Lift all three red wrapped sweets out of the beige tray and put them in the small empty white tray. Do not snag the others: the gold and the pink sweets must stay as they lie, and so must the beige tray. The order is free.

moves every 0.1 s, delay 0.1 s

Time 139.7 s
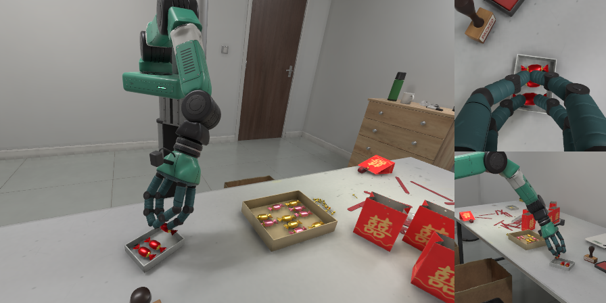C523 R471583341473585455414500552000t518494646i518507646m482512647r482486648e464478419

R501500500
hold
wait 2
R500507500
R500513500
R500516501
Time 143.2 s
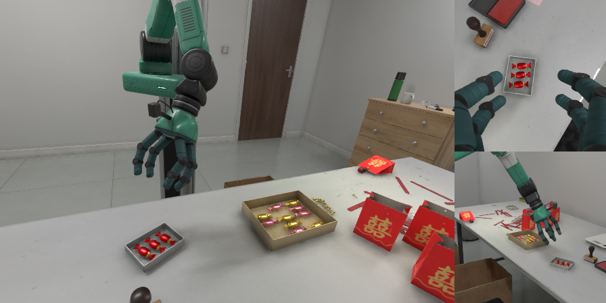C523 R468561353473585455414500552069t518458647i518543647m482543647r482458647e462453427

R497494511
hold
R500500501
hold
hold
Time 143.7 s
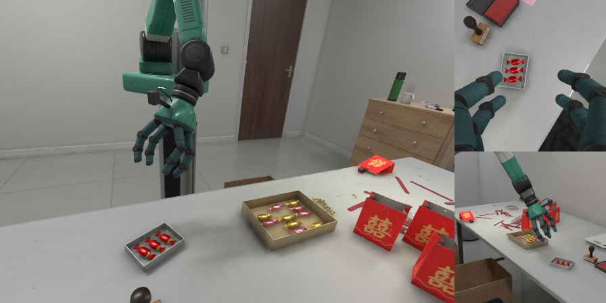C523 R466558357473585455414500552069t518458647i518543647m482543647r482458647e461448430

hold
hold
hold
hold
hold
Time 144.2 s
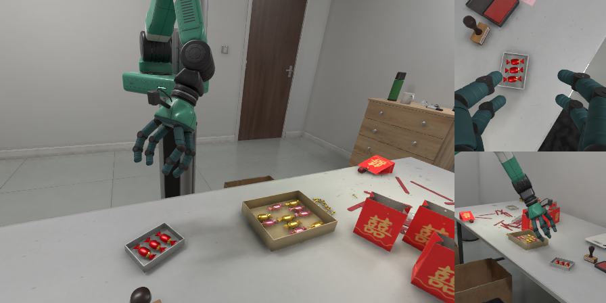C523 R466558358472585455415500552069t518458647i518543647m482543647r482458647e461448430

done
